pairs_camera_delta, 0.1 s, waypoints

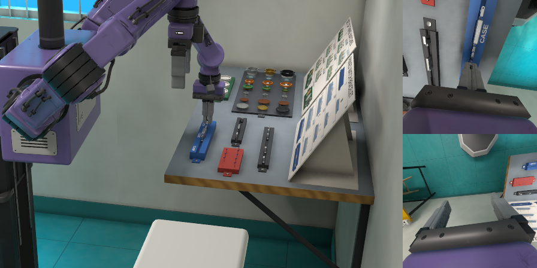R -45 -130 1469, -4 91 40, 8 -40 91, 94. L 20 -48 2132, -4 91 41, -99 -10 13, 4. Base. Camera 868, 3 -91 -40

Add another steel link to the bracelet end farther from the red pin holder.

R: position x=+0 y=+0 z=-1 | L: position x=-1 y=+13 z=+4 rotation rx=-0.1 ry=+0.1 rz=+0.0 grip=-4 | base forward=+0 left=+0 turn_left=-0.1
